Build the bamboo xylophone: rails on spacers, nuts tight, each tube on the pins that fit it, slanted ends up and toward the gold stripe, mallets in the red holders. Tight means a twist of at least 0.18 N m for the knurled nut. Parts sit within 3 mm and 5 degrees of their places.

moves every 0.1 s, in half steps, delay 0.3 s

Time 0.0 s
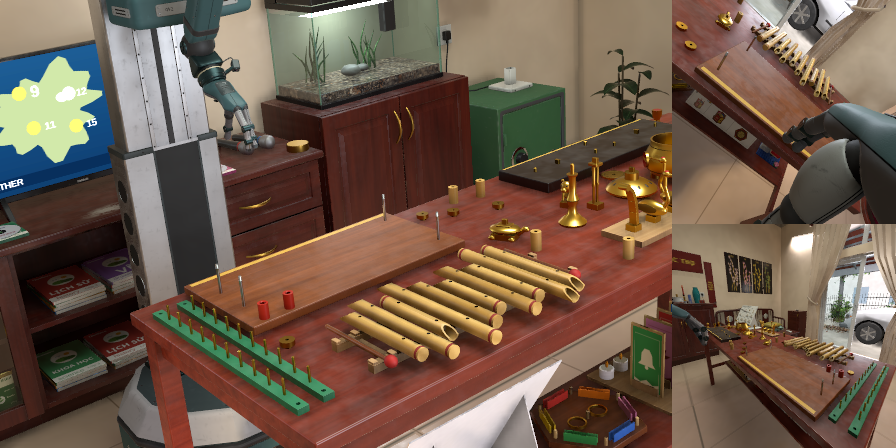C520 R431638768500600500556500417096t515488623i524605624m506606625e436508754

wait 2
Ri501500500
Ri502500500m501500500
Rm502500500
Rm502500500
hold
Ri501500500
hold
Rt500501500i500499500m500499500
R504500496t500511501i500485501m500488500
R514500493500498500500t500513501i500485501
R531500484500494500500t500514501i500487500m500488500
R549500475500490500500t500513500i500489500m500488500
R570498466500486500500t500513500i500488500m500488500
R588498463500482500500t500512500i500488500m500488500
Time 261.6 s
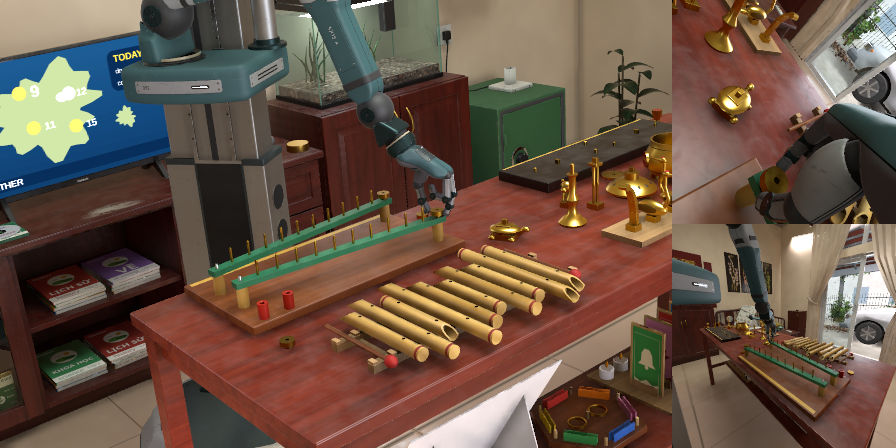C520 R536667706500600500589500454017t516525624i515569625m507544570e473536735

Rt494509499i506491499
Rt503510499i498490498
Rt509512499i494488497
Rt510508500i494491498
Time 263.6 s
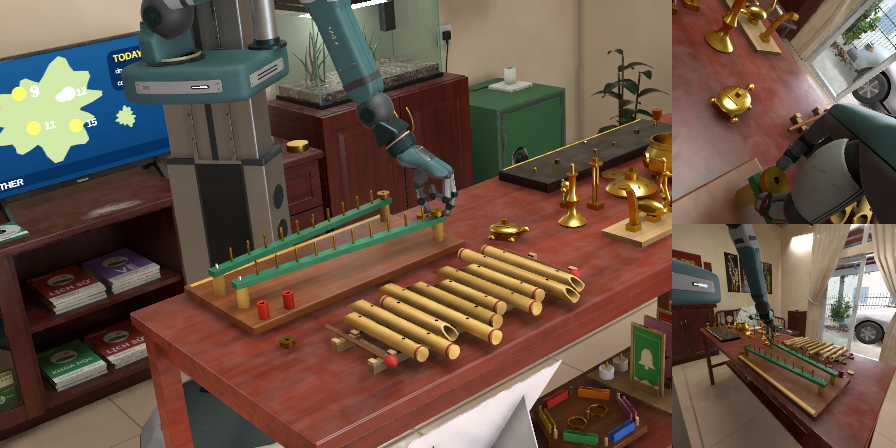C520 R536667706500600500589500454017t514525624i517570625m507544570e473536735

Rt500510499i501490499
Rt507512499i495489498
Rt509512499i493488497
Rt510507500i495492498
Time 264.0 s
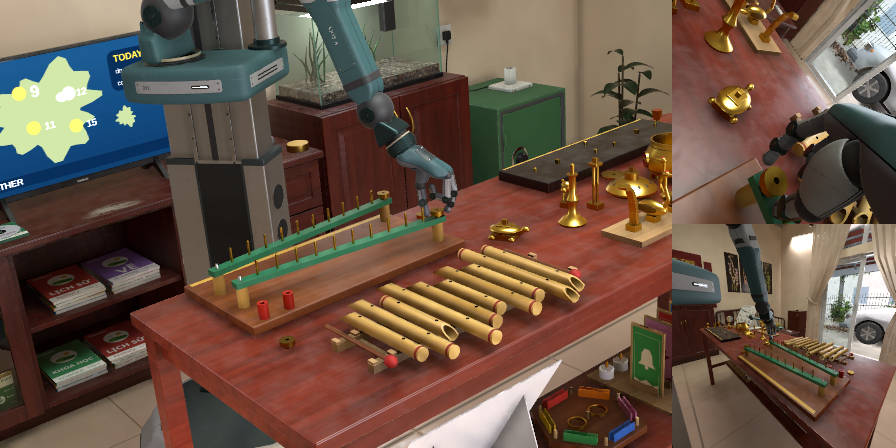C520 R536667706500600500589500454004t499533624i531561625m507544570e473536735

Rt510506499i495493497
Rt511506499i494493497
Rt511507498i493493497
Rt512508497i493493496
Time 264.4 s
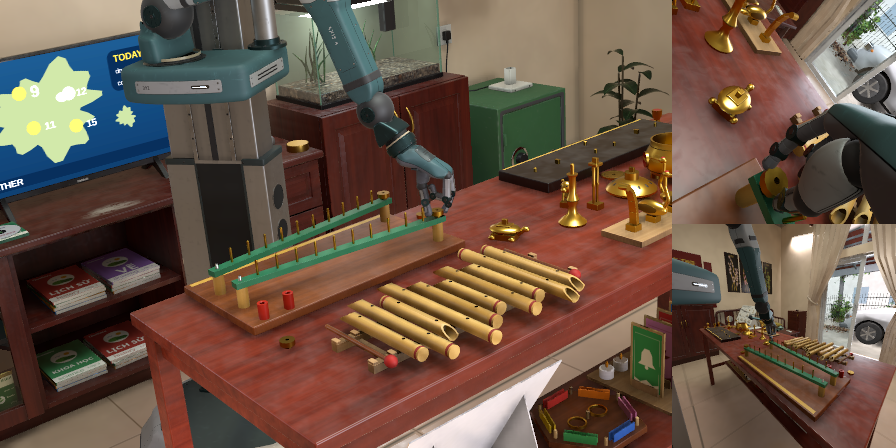C520 R536666706500600500589500454002t502534624i528560625m507544570e473536735

Rt512509496i493492496
Rt511510496i494490496
Rt510511496i496489497
hold
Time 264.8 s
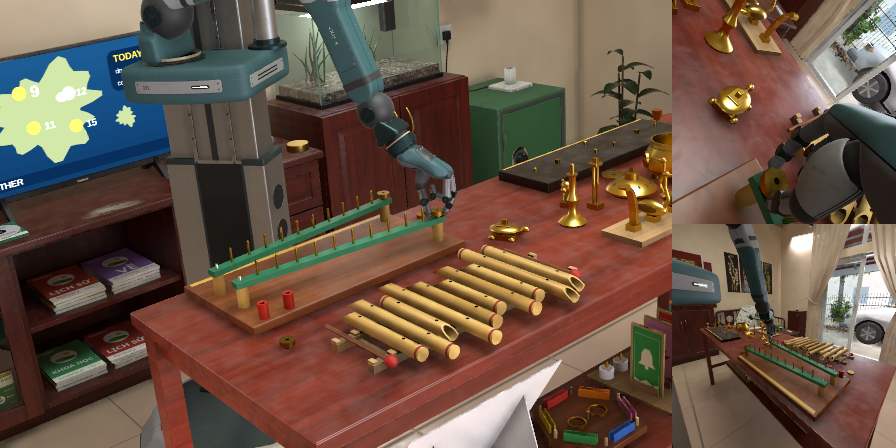C520 R536667706500600500589500454009t509530624i521564625m507544570e473536735

Rt503498500i498502500
Rt502495500i499505500
Rt501495500
Rt494497500i505503500
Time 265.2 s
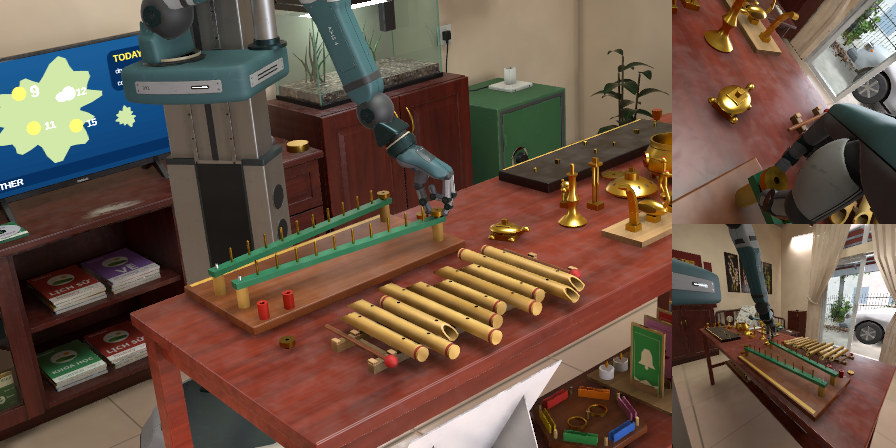C520 R536667706500600500589500454010t516529624i515565625m507544570e473536735

Rt487502500i512499500
Rt484506500i516494500
Rt487509500i512492500
Rt495509499i504491499
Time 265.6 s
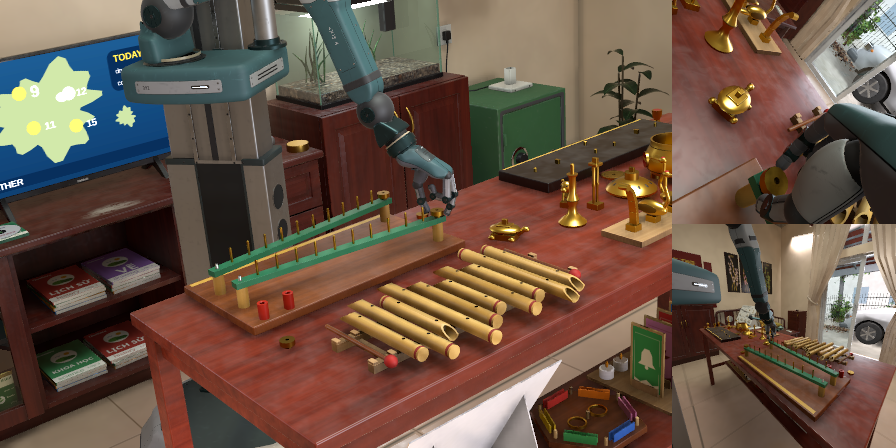C520 R536667706500600500589500454017t513524624i518570625m507544570e473536735

Rt504511499i497489498
Rt509512499i493488497
Rt510507500i494492498
hold
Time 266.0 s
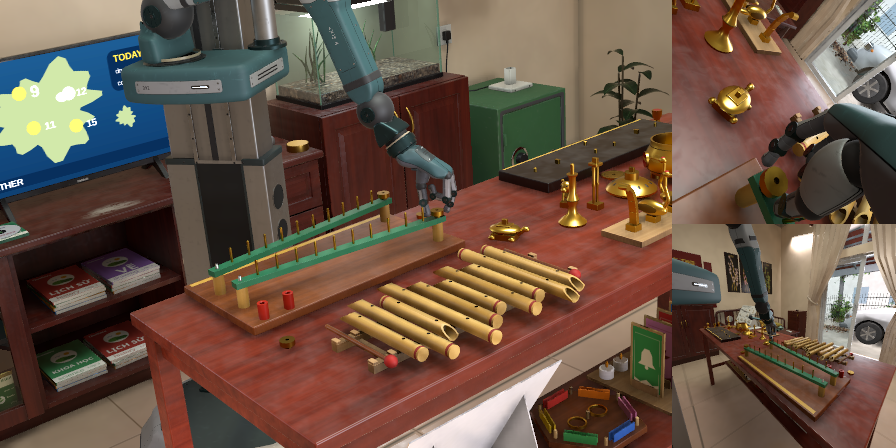C520 R536667706500600500589500454002t500535623i530559625m507544570e473536735

Rt510506499i495493497
Rt511506498i494493497
Rt512507497i493493496
Rt513508497i493492497
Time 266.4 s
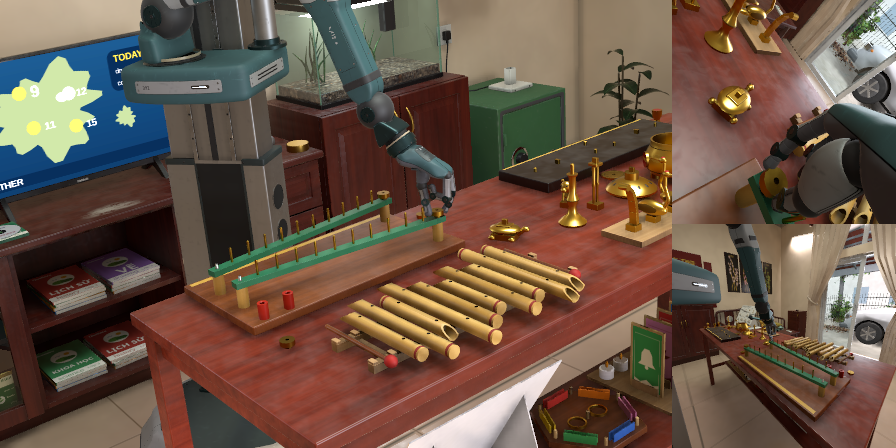C520 R536666706500600500589500454003t502534624i527560625m507544570e473536735

Rt512509497i494491497
Rt511511497i495490497
Rt510512497
Rt505500500i497501500
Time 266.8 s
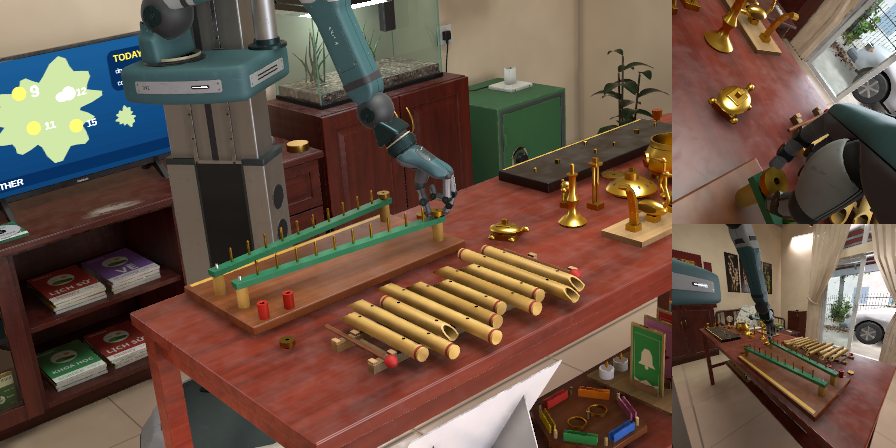C520 R536667706500600500589500454010t510530624i519564626m507544570e473536735

Rt503497500i498504500
Rt502496499i499505499
Rt497497499i503503499
Rt490499500i510500500
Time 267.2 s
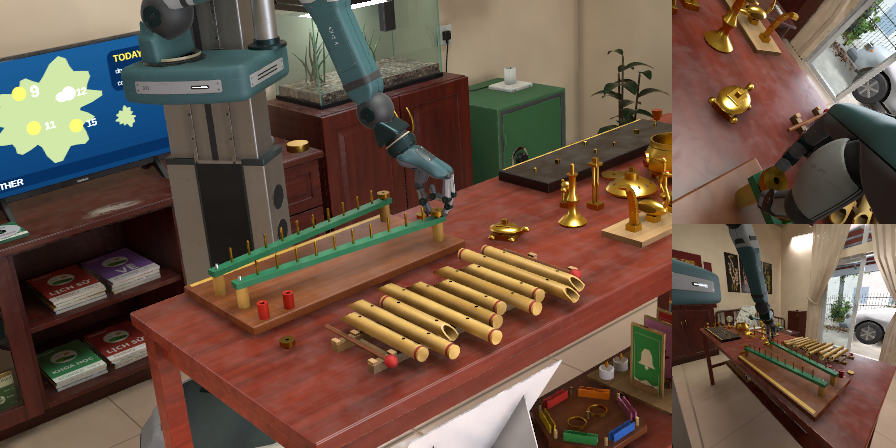C520 R536667706500600500589500454013t516527624i515567626m507544570e473536735

Rt484504500i515496500
Rt484508500i514493500
Rt492509500i507492500
Rt501510499i499490499
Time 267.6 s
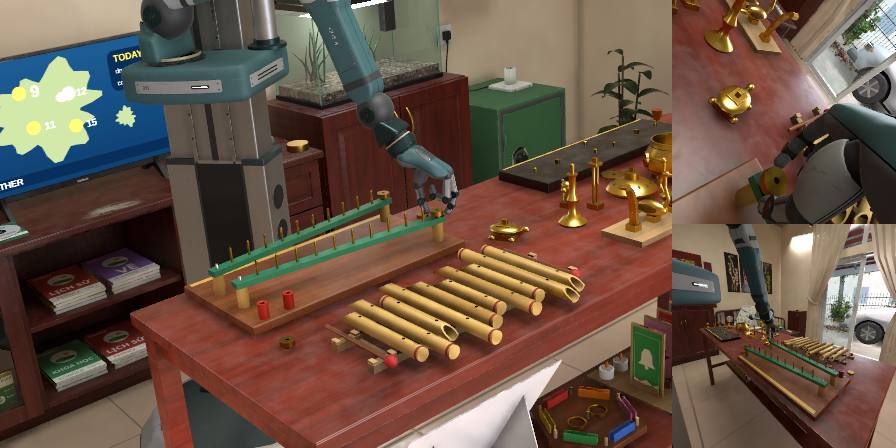C520 R536667706500600500589500454016t507526624i524569625m507544570e473536735

Rt508512499i494488498
Rt509511499i493489497
Rt510507499i495492497
Rt510507499i495492497
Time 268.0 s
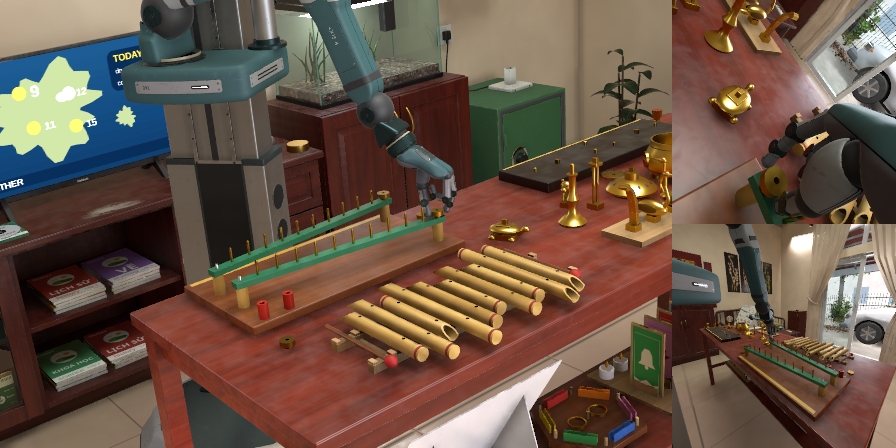C520 R536667706500600500589500454002t500535624i530560625m507544570e473536735

Rt511506498i494493497
Rt512507498i493493497
Rt513508497i493492496
Rt513509497i494491496
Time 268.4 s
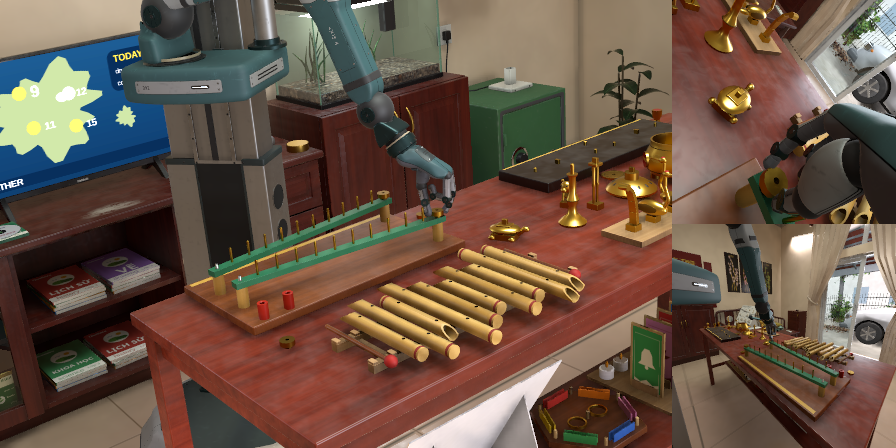C520 R536667706500600500589500453003t502534624i528560625m507544570e473536735

Rt512511496i494490496
Rt511512497i496489497
Rt509513496
Rt505498500i499502500
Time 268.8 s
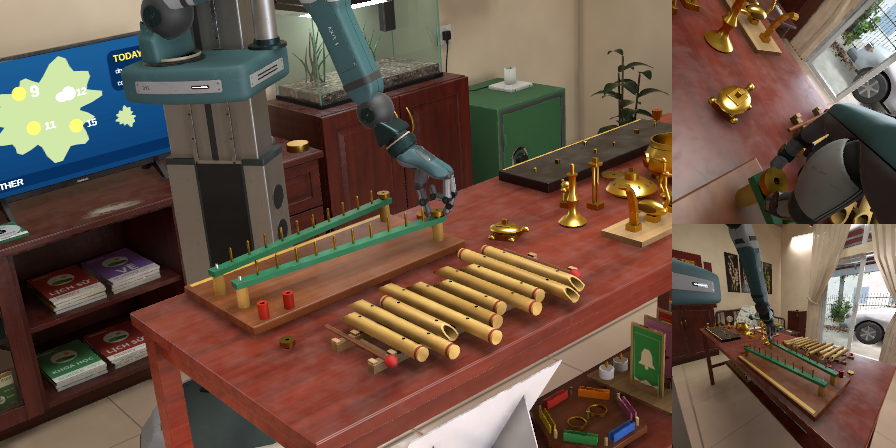C520 R536667706500600500589500454010t509529624i520565625m507544570e473536735

Rt503496500i499504500
Rt500496500i500504500
Rt493498500i506502500
Rt486503500i513497500
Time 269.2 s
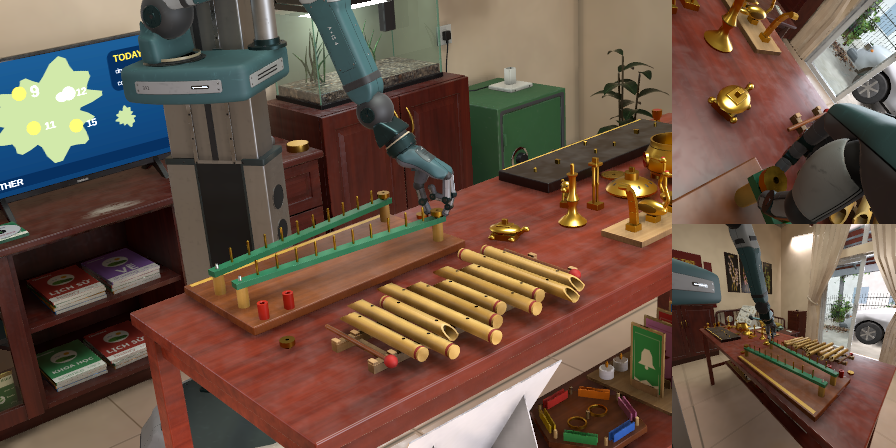C520 R536667706500600500589500454015t516526624i515568625m507544570e473536735

Rt484507500i516493500
Rt489509499i511492499
Rt498509499i503491499
Rt506511499i496489498
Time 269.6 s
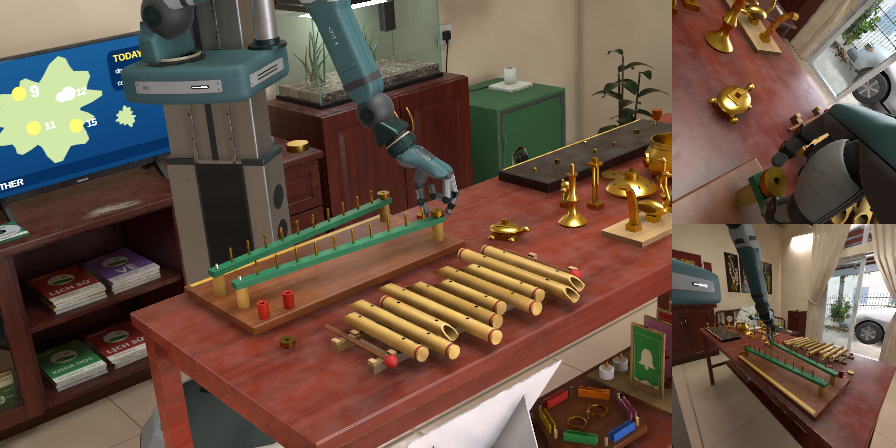C520 R536667706500600500589500454013t503527624i527567626m507544570e473536735

Rt509512499i493488497
Rt510507500i494492498
hold
Rt511506499i494493497
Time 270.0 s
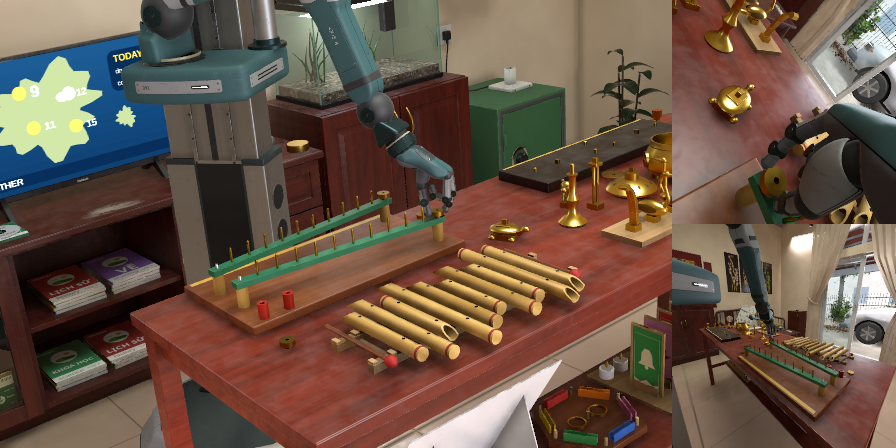C520 R536667706500600500589500454001t501535624i530559625m507544570e473536735

Rt512507498i494493497
Rt513508497i493493496
Rt513509497i493492496
Rt513510497i493491497
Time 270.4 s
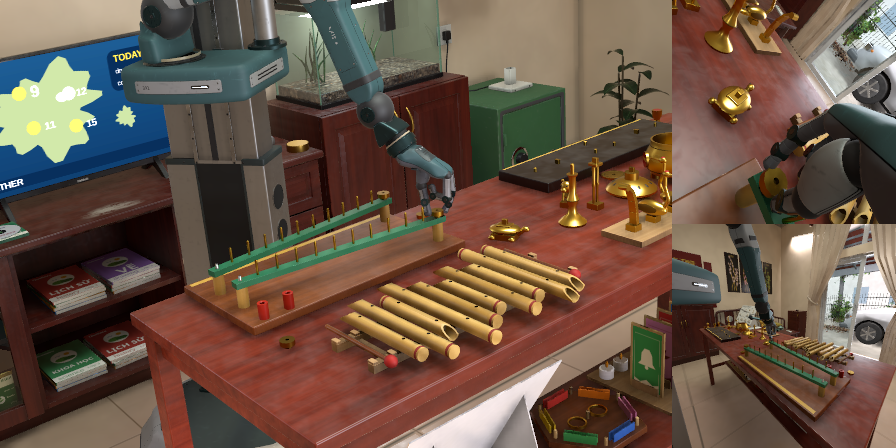C520 R536667706500600500589500454005t504533624i526561626m507544570e473536735

Rt512511497i495490497
Ri497489497
R498500498t507499500i497502500
Rt506496500i498505500
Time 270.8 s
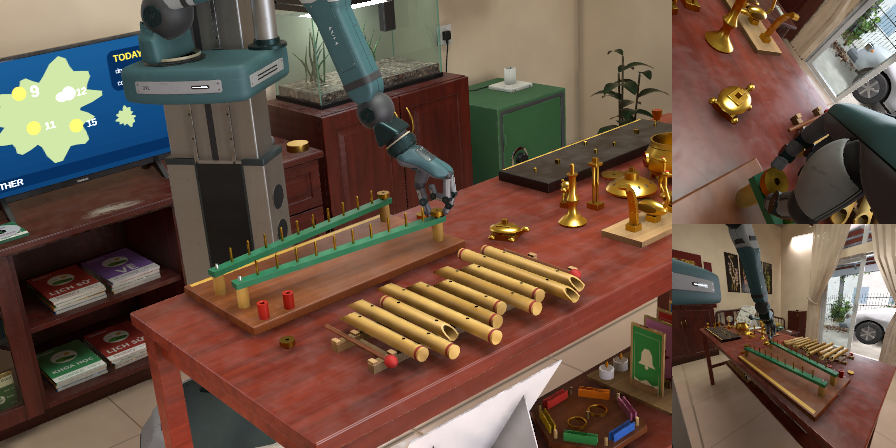C520 R536667706500600500589500454010t510530624i518565625m507544570e473536735

Rt505495500
Rt497497499i503503499
Rt489501500i510499500
Rt484506500i515495500
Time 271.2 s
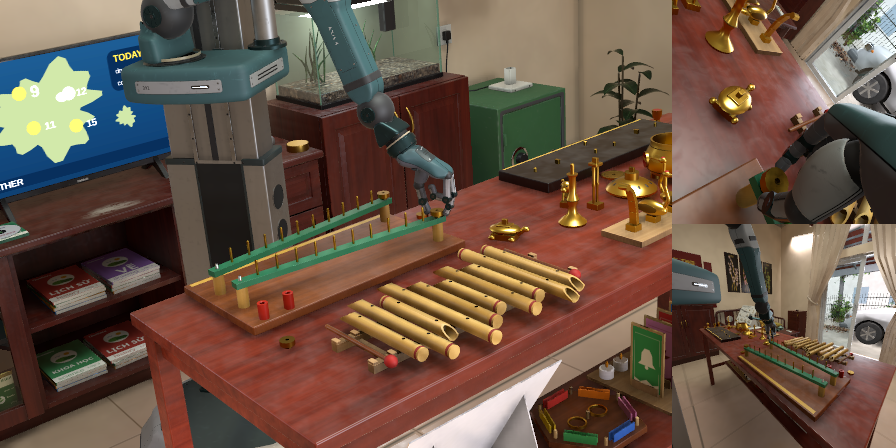C520 R536667706500600500589500454016t516526624i515569626m507544570e473536735

Rt486508500i514493500
Rt494509499i506492499
Rt503511499i498490498
Rt508512499i493488498
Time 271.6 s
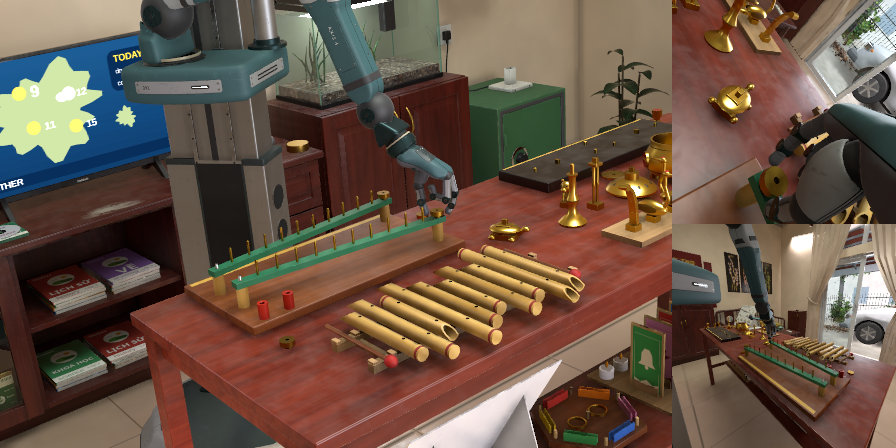C520 R536667706500600500589500453013t503527624i528567626m507544570e473536735

Rt510508500i494491498
hold
Rt511506499i495492497
Rt512507498i494493497
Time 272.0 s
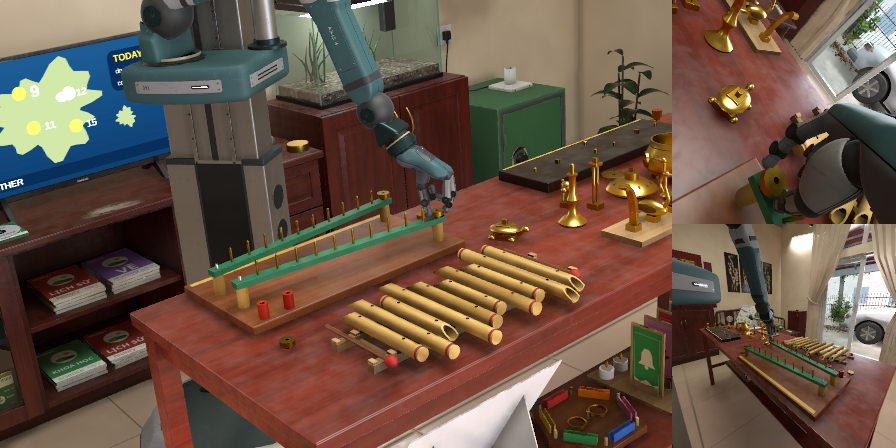C520 R536667706500600500589500454001t501535624i529560625m507544570e473536735

Rt513507498i493493497
Rt515507497i493493496
Rt516508497i493492496
Rt516509498i494491497
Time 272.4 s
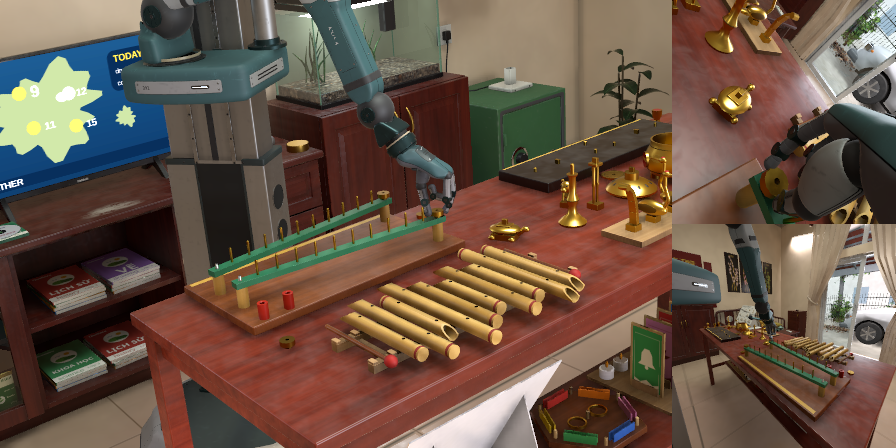C520 R536667706500600500589500454004t501533623i525562626m507544570e473536735

Rt516509498
Rt512509498
Rt510505499i499495499
Rt507498500i498502500
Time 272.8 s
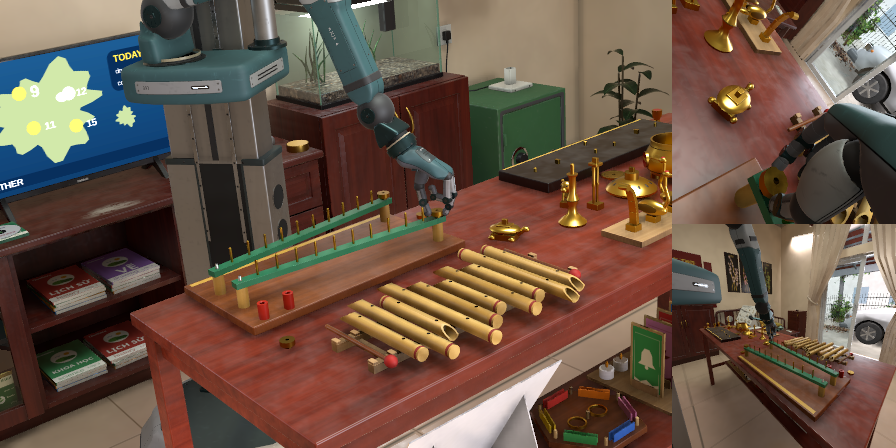C520 R536667706500600500589500454009t507530623i517565625m507544570e473536735

Rt507495500i498505500
hold
Rt501497500
Ri500501500
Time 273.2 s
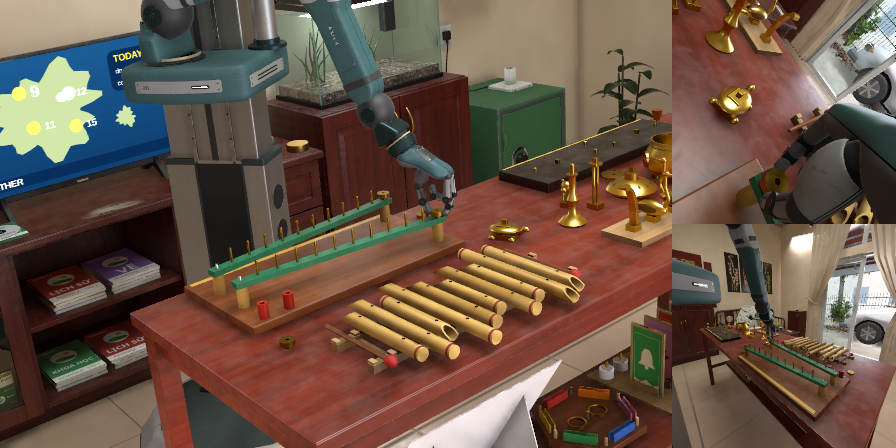C520 R536667706500600500589500454014t515527624i515567626m507544570e473536735

Rt499499500i501501500
Ri500499500
Rt499500501i500500499m500500502
Ri499500500m500499504
Rt499499500i500501500
R500500500498498500500t499499500m500500502
R500500502496494502500
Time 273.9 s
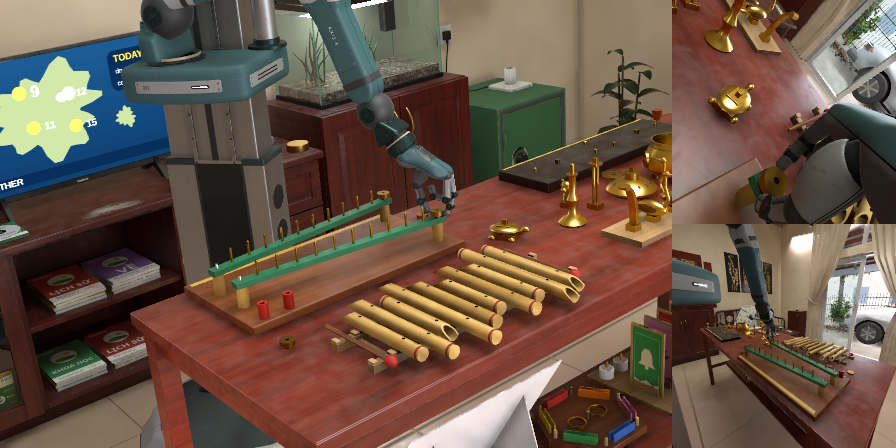C520 R536667706500600500589500453018t516524624i515570625m507544571e473536735

R500502502492488504500
R502502502488482503500
R504502502486480505500
R502502504486478505500
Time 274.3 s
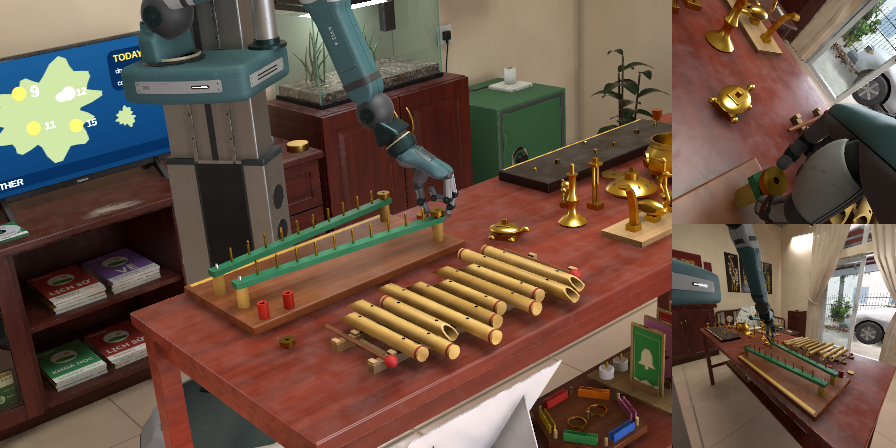C520 R536667706499600498590500456019t515523624i515571625m507543574e473536735

R502502504488482505500
R500502502492488504500
R500500500496494502500
hold
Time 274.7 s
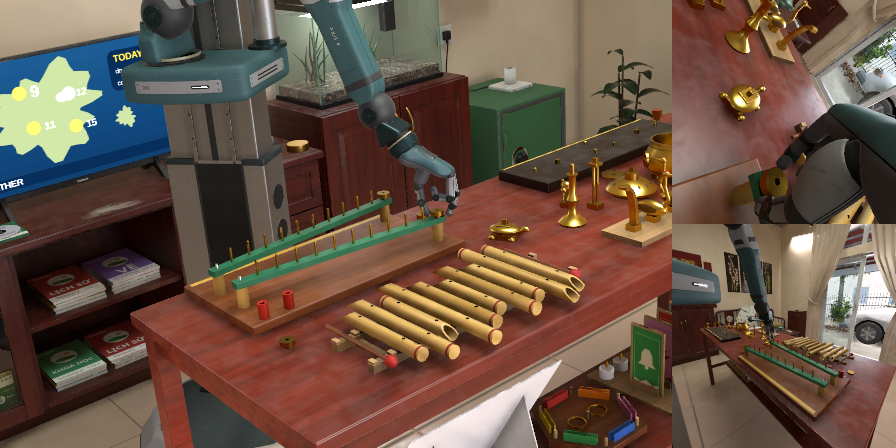C520 R536667706497599488595499470019t515523624i515571625m507543574e473536736

hold
Rt500505500i500495500
hold
Rt500505500i500495500
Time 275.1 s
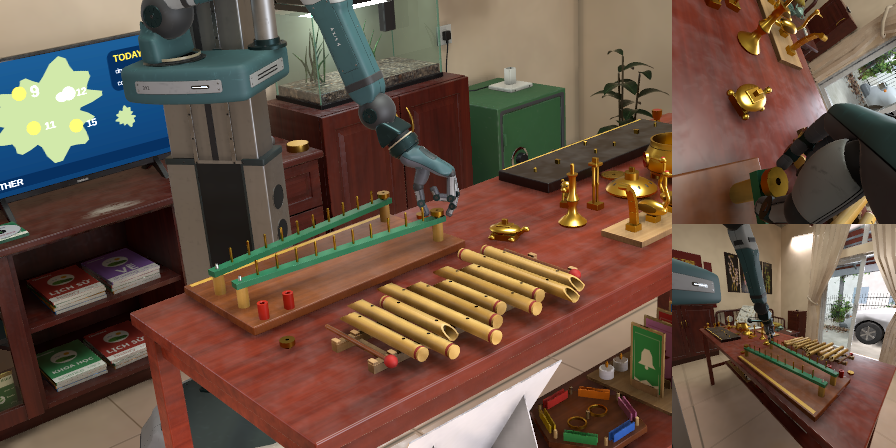C520 R536667706496599485596500474019t515523624i515571625m507543574e474537736

Rt500499500i500495500
Rt500499500i500495500
Rt500502500i500499500
R500500502t501507499i501496499m500500499
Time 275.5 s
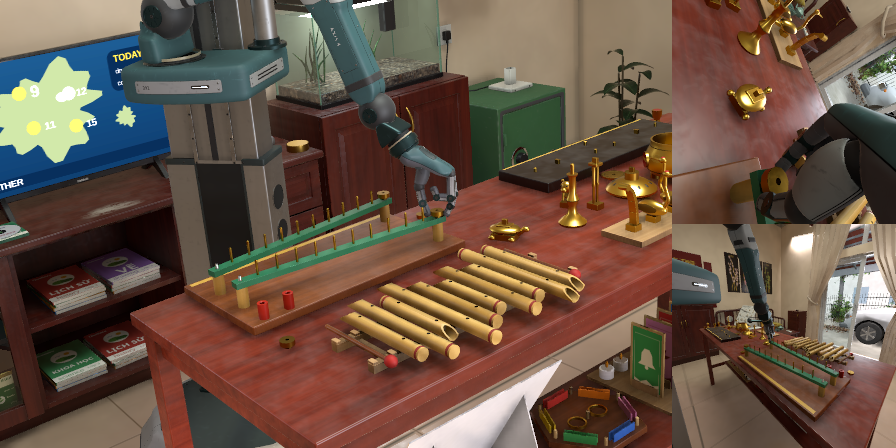C520 R536667706496599485596500473014t515525625i515564626m507543574e474537736

Rt501511497i501492497m500500497
Rt501511497i502490497
Rm500500497
Rt501511498i501489497m500500497
Rm500500497
Rm500500497
hold
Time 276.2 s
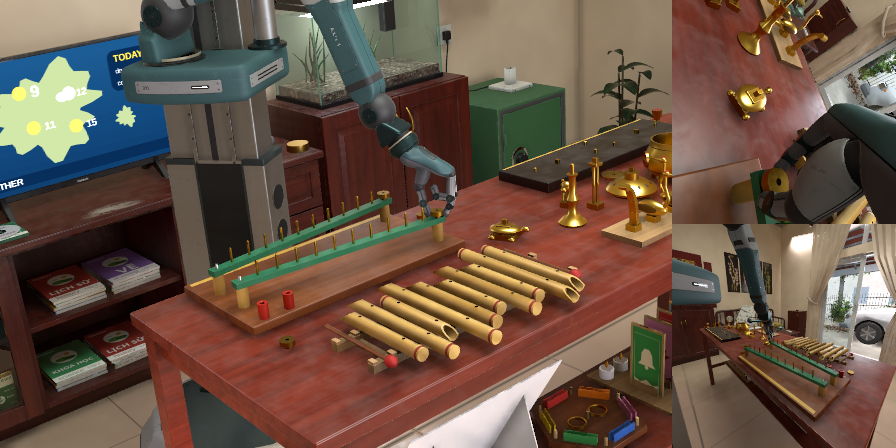C520 R536667706496599485596500473011t515528624i516564625m507543570e474537736

Rm500500497
hold
Rm500500497
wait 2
Rm500501499
